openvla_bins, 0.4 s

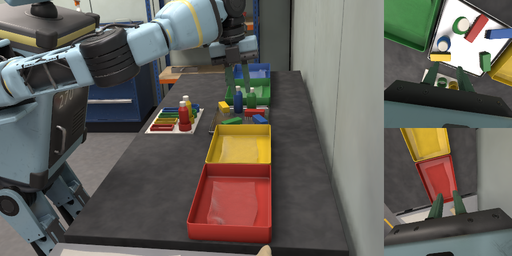R 121 -99 961, 21 91 36, 96 -13 -24, 24. L 150 -195 1596, 6 91 41, -2 41 -91, 42. Base. Camera 618, -8 -92 -39

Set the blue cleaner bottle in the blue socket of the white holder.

128 128 128 128 128 128 55 152 126 143 128 124 126 98 128 128 128
